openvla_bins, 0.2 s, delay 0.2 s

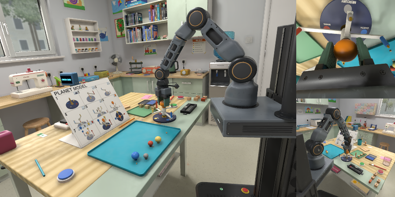R 98 31 1053, 8 95 29, 58 19 -79, 45. Base. Camera 437, -8 -96 -28

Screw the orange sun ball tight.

128 128 129 134 203 150 148 128 128 128
